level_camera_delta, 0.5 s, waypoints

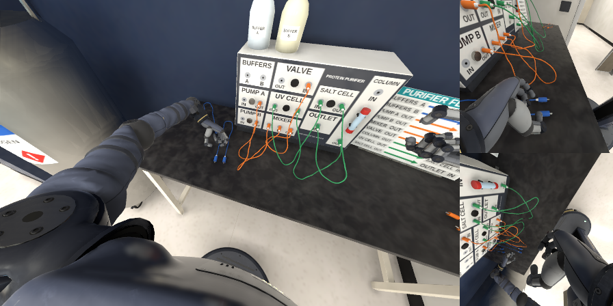R 361 212 227, -77 26 58, 26 96 -9, 21, tips 17 22 106, 17 72 108, 6 43 74, -10 40 66, -22 39 59. L -65 554 472, 0 76 -65, -100 -5 -7, 21, tips 17 -22 106, 17 -72 108, 6 -44 74, -10 -40 66, -22 -39 60. Base. Head 21 52. Camera 615, 0 78 62, 100 0 0

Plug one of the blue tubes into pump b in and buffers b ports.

R500500500500500500501t499500500i500500500m500500500r500500500l500500500 L489523497517518494501t500500500i500500499m500500500r500500500l500500499 B500500500
